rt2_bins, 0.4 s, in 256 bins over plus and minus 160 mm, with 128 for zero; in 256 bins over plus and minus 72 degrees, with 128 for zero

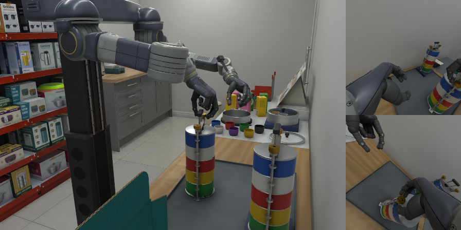R 370 57 285, -11 -1 -99, 99 11 -11, 28, tips 15 25 124, 24 68 125, 7 69 125, -10 42 60, -22 40 54. L 451 249 286, -9 -71 -70, -97 21 -9, 32, tips 15 -23 124, 23 -70 125, 6 -70 125, -10 -41 66, -21 -39 59. Base. Camera 660 -882 575, -38 88 -29, 92 39 -2

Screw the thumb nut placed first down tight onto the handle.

0 128 128 129 128 128 142 177 128 128 128 128 128 128 128 128 128 128 128 129 128 128 129 128 128 128 128 128 128 169 128 128 128 128 128 128 128 128 128 128 128 128 128 128 128 128 128 128
